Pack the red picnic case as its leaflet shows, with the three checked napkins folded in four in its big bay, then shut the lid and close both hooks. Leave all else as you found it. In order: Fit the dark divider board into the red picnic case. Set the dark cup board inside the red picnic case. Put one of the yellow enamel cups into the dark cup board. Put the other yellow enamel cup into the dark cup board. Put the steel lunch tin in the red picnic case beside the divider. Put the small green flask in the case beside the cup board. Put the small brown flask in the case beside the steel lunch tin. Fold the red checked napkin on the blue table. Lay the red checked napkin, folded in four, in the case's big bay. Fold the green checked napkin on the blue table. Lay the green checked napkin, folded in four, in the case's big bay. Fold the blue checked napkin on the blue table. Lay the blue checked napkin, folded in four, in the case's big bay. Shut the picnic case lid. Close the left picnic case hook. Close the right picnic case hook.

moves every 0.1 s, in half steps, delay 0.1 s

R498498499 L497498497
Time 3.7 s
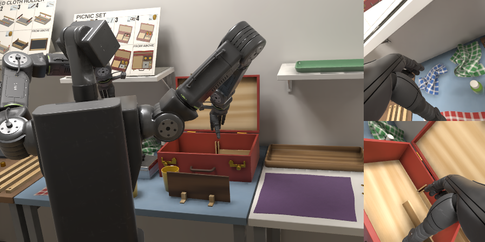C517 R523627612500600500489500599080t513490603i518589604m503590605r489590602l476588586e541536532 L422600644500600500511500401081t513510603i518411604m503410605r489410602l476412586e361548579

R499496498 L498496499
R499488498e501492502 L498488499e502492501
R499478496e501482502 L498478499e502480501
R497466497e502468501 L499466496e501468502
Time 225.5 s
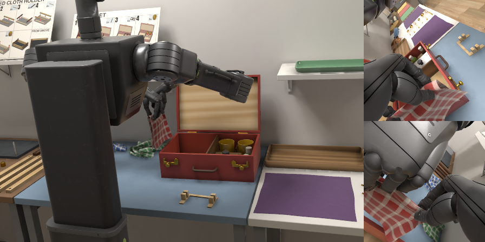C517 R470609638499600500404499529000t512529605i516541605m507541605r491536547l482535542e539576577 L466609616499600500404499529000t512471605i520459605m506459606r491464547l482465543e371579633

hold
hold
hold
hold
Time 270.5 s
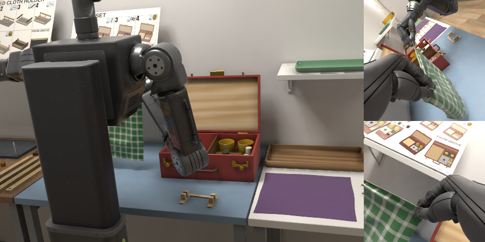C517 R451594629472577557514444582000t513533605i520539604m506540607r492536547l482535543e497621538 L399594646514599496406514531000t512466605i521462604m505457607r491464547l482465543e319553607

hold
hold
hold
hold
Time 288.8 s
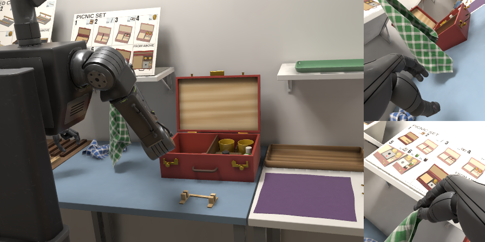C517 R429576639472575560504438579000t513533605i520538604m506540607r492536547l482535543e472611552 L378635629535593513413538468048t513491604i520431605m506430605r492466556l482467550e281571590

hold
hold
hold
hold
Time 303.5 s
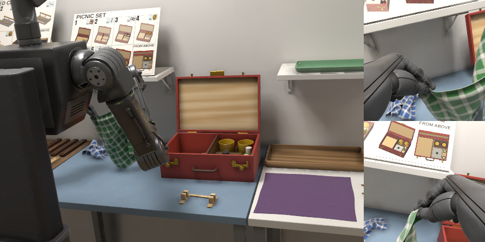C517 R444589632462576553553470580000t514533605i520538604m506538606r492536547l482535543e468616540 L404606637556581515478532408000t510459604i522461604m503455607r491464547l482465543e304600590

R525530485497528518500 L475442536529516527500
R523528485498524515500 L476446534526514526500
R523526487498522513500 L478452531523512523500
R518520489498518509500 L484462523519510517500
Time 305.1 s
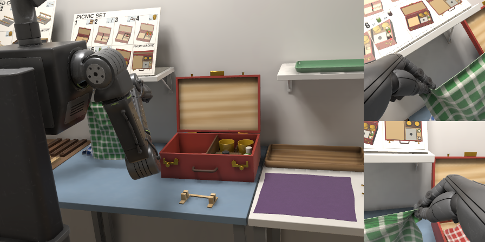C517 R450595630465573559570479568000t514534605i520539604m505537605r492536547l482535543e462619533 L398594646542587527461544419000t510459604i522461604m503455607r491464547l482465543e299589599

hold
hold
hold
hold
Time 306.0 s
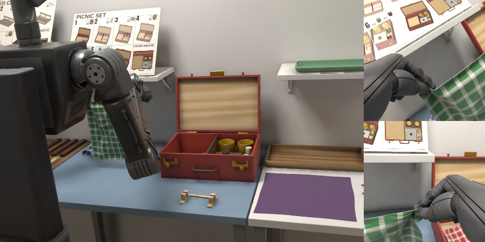C517 R450595630465573559570479568000t514534605i520539604m505537605r492536547l482535543e462619533 L398595646542587527461544419000t510459604i522461604m503455607r491464547l482465543e299589599

hold
hold
hold
hold
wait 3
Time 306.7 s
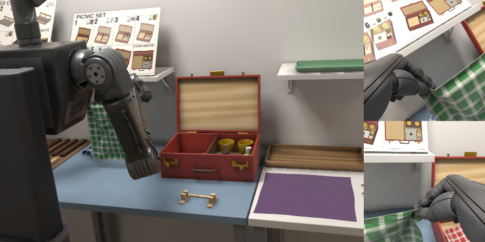C517 R450595630465573559570479568000t514534605i520539604m505537605r492536547l482535543e462619533 L398595646542587527461544419000t510459604i522461604m503455607r491464547l482465543e299589599

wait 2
R500506492500498500500 L500506492501500502500
R496514487499496498500 L498514486499500502500
R493530475497492497500 L495530474497502503500
R488542464496488493500 L492544463495502504500
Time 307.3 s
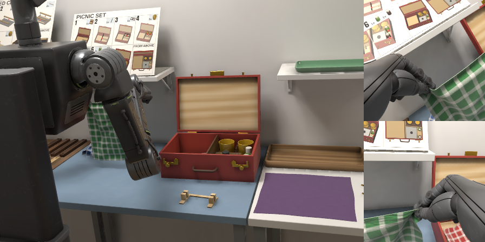C517 R449597628464573558569479569000t514534605i520539604m505537605r492536547l482535543e462619530 L398596645541587526461543419000t510459604i522461604m503455607r491464547l482465543e299589598

R485552454493484491500 L487552454495504505500
R483554449493482490500 L485554446493504506500
R484552444493480490500 L482554443493504506500
R484552442493480490500 L483552440491504507500
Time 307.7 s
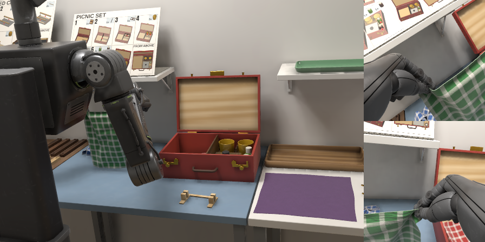C517 R447605621463577552561478576000t514534605i520539604m505537605r492536547l482535543e465619519 L395605637540589523458539418000t510459604i522461604m503455607r491464547l482465543e295591593

R481552441493480490500 L483552440491504507500e475496470
R481552441493480490500 L483552440492504508500
R480552443491480490500 L483554440494504508500
R482554443491480490500 L481554441493504506500
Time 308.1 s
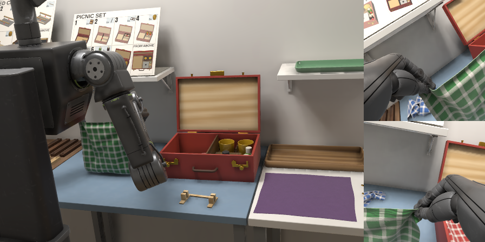C517 R444613612463581545552478583000t514534605i520539604m505537605r492536547l482535543e468616508 L393613628537591518455535418000t510459604i522461604m503455607r491464547l482465543e292590588

R482554443491480490500e531474439 L482554443493504506500
R482554443493480490500e529472440 L484554442491504507500
R482554443493482490500e525470443 L484554442491504507500
R482554443493482490500 L484554442491504507500
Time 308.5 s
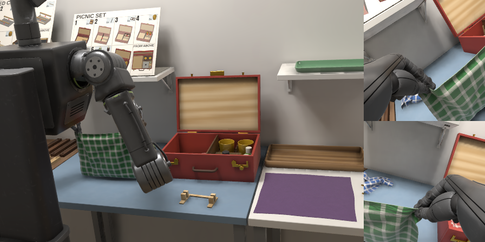C517 R441622604463585538542479588000t513534605i520539604m505537605r492536547l482535543e472612498 L390622620534593514452530417000t510459604i522461604m503455607r491464547l482465543e289591582

R480554443493482490500 L482554443493504506500
R480554443493480490500 L482554443493504506500
R480550445493482490500 L482550445493504506500
R483546449491482490500 L485546448493504506500
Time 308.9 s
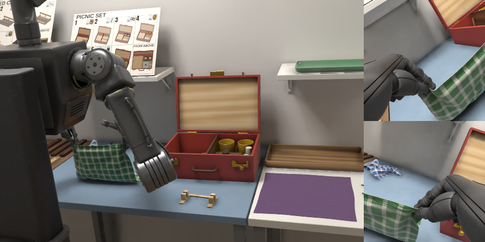C517 R438630595465588531532480593000t513534605i520539604m505537605r492536547l482535543e475608491 L387630611531594510450525417000t510459604i522461604m503455607r491464547l482465543e286591577

R485538454493484491500 L487538454493504506500
R487530462493486491500 L489532462495504505500
R490522472 L492522471
R493514481497492497500 L495514481497502503500
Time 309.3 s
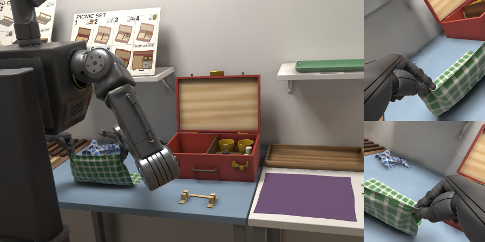C517 R436636589467591525524482595000t514534605i520539604m505538605r492536547l482535543e477605487 L385635604529595507448522418000t510459604i522461604m503455607r491464547l482465543e285591573

R497508488 L497508488
R498504494
hold
L499500498
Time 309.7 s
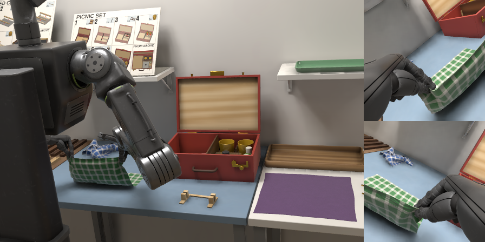C517 R436637587467591524522483596000t514534605i520539604m505538605r492536547l482535543e478604486 L384637603528596506447520418000t510459604i522461604m503455607r491464547l482465543e285590573

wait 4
R500500500 L500500500
hold
hold
R499500504498500499500 L502500506
R501502510 L503502512499500502500
R504504522491500498500 L505504524495500504500
R507508533489498499500 L507508533490500507500
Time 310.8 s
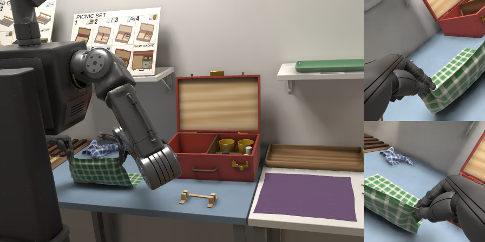C517 R436637588467592523522484596000t514534605i520539604m505538605r492536547l482535543e478605488 L385637604528596505447520418000t510459604i522461604m503455607r491464547l482465543e286591574

R511512545483498499500 L511512545486500510500
R513514552481496499500 L515516554485500513500
R516518556479498498500 L516518558483500513500
R516522556481498497500 L517522560483500513500
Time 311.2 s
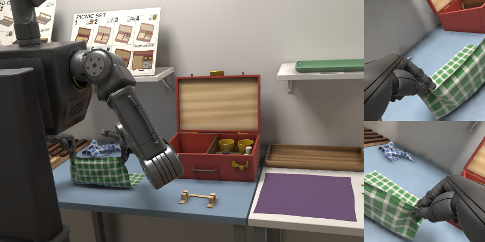C517 R437639595467593515521492598000t514534605i520539604m505538605r492536547l482535543e480609499 L386639611523597499446511416000t510459604i522461604m502455607r491464547l482465543e290593580

R515526554481498497500 L516524558482500511500e538510554
R515528552481498499500 L518526555484500511500
R514530550481496499500 L517528553484500511500
R514534548481498499500 L519532551485500513500
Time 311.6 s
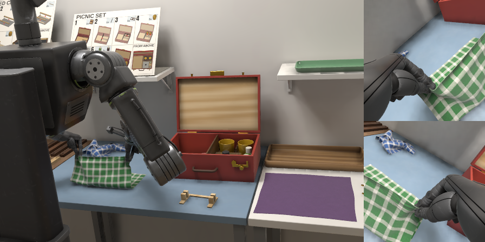C517 R440644603468595504520502598000t514534605i520539605m505538605r492536547l482535543e480612511 L389643620517598489446500416000t510459604i522461604m502455607r491464547l482465543e296595588

R513536546481498497500 L518536549485500513500
R514540544481498497500 L517540545485500513500
R511542540481498497500 L516542543484500511500
R513546538481498499500 L514544542484500511500
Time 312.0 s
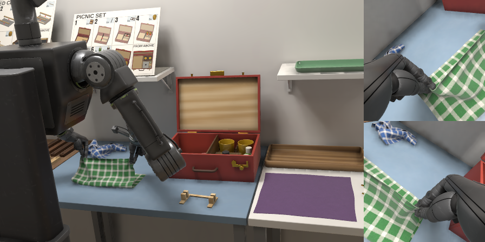C517 R442649610469595494518512598000t514534605i520539605m505538605r492536547l482535543e479614521 L391649627510598481446489416000t510459604i522461604m502455607r491464547l482465543e303597593

R510546537481498499500 L513546540484500511500
R510548535481498499500 L513548538485500513500
R509546531483498499500 L512548534485500513500
R508546527485498498500 L511546530487500512500
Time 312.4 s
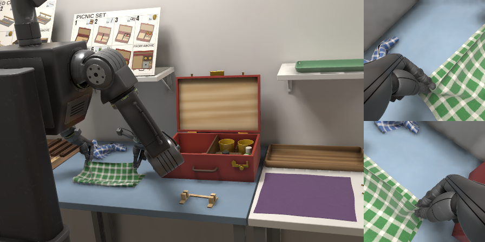C517 R443657616470594484517522596000t514534605i520539605m505538605r492536547l482535543e478614530 L393656633504596473447479418000t510459604i522461604m502454607r491464547l482465543e311599598

R506540521487498498500 L510540526488500510500
R505532517489498497500 L507532519491500507500
R505522511 L506524513493500504500
R502514508496498499500 L504516507
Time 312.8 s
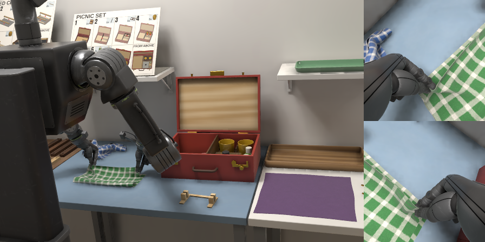C517 R445663619471593476516529594000t514534605i520539605m505538605r492536547l482535543e476614536 L395663637499594466448471420000t510459604i522461604m502454607r491464547l482465543e316601600

R501508504 L503508503499500502500
R500504500498500501500 L501502502
hold
hold
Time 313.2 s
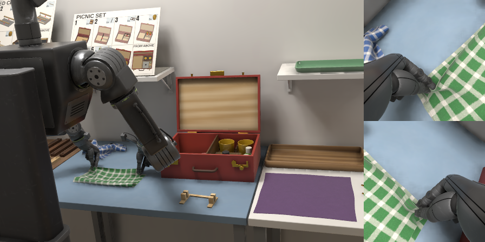C517 R445665620471592475516531594000t514534605i520539605m505538605r492536547l482535543e476614537 L395664638498594465449469420000t510459604i522461604m502454607r491464547l482465543e318601601

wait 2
R502500499t501521491i497492497m499493496l500500501 L502500499t504482492i496506497m502513493r500500501
R504500499t500506496i500503500m500505499r500498502l500500502 L504500499t503498498i498497500m502503496r500500503l500500501
R506498500t499490499i500515502m500518501r500498506l501498506 L506498498t502516501i499485501m502490498r501502507l501501504
R508498500t498484500i500521502m500520501r500498507l500499504 L506498498t501523501i499482501m500487498r500501505l501502504
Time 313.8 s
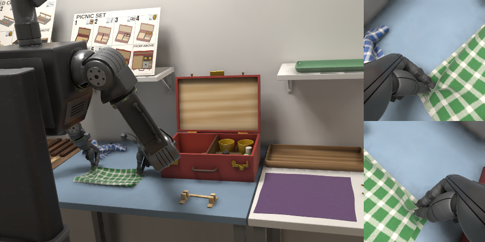C517 R445665620471592474516531594000t514534605i521541605m505540604r492535548l482535544e476614537 L395664638498594465449469420000t512458603i521458605m505452607r491465549l482465544e318601601

Rt499483500i499519500m500519501 L506496500t501525500i499482499m500487498l500501503
R506496498t499491500i499510499m500509500r500499502l500500501 Lt500514500i499490500m500493500r500500502
R504494501t500497500m500503500r500500501l501499503 L504496501t500505500i499497500m500498500l500500501
R503494503r500500501 L503496503r500500502l500500501
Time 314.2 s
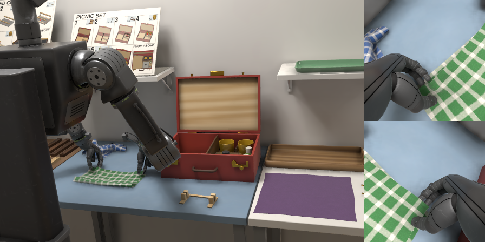C517 R446665620471592474516531594030t513518604i520560606m505561605r492533555l482533548e476614537 L396664639498594465449469420031t513483604i520439605m505439605r492466554l482466547e319601601

R502494506l500500501 L504494505t500499500i500501500m500501500l500500501
R502492508 L502492508t500499500r500500501l500500501
R503490510 L503488510
R505486509 L503486510
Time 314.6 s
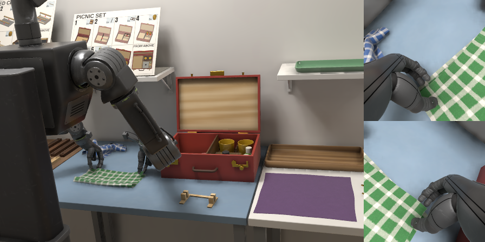C517 R447664621471592474516531594030t513518605i520561606m505560605r492534555l482533550e476614538 L397663640498594465449469420030t513482604i520440605m505440605r492466555l482466549e319601602

R503480510 L503478510
R502472508 L504474505
R501466504e518488512 L501466504
R500464500e524484512 L500464500
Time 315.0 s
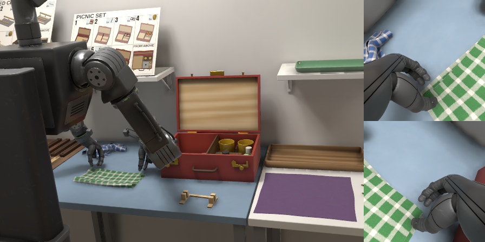C517 R447661623471592474516531594030t513518605i520561606m505560605r492534555l482533550e477613539 L397660641498594465449469420030t513482605i520440605m505440605r492466555l482466549e320600603

R499464498e528482511 L500464500
R499470498e524484510 L499470498
R501478498e517488508 L499478498
R499488498e510494506
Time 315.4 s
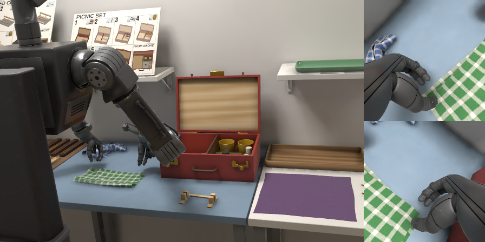C517 R447656623471592475516531594030t513518605i520561606m505560605r492534555l482533550e481610541 L397655641498594465449469420030t513482605i520440605m505440605r492466555l482466549e319599604

hold
hold
hold
R498498499502496499500t500498500i500502500m500502500 L501500496500504500500t500503500i500497500m500497500
R494498500504492499500t500492500i500508500m500508500e510490507 L502500491501508498500t500508500i500491500m500491500
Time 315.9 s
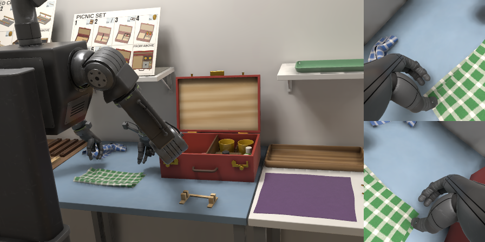C517 R447655623471592474516531594030t513518605i520561606m505560605r492534555l482533550e482610541 L397654641498594465449469420030t513482605i520440605m505440605r492466555l482466549e318598604

R488498501506484498500t500487500i500513500m500513500e520484511 L503500482505516496500t500513500i500487500m500487500
R484498502508478498500m500511500e521484515 L505500474507522496500t500511500
R478500502509468495500 L507500467509530495500m500494500
R473500501513462494500t500497500 L507500460511536495500
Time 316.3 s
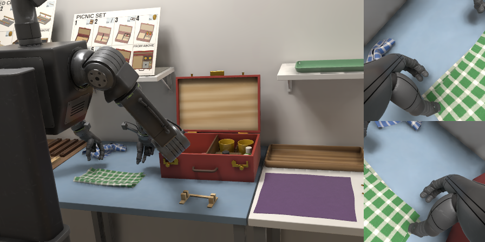C517 R446655624474593475509528596054t513506605i520573606m505573606r492534555l482533550e484608542 L398655639497595468442472424054t513494605i520427605m505427605r492466555l482466549e317598603

R470500502513458494500 L509502458513540494500
R470500502515458496500 L508502456513542494500
R470498502515458496500 L508502456513544494500e485492498
R470498502515458496500 L508502456512544492500e485490500
